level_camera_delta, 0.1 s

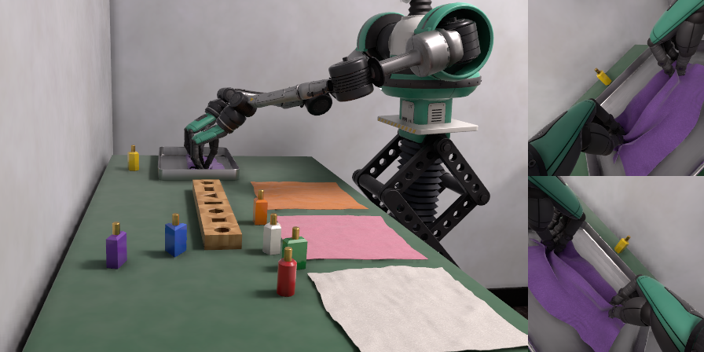R -202 346 1633, -1 100 -4, -88 -3 -48, 0, tips 15 43 125, 22 55 127, 4 51 127, -12 47 122, -28 49 109. L -162 344 1460, -4 100 2, 100 4 -2, 0, tips 14 -40 124, 21 -49 125, 2 -48 126, -12 -47 122, -28 -50 109. Base. Camera 370, 1 24 97, 100 -5 0

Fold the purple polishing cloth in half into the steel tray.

R500492499500500500500t507544476i497474487m502486492r500500500l500500500 L500492500t507462479i497523488m504512493r500499500l500500500 B500500500
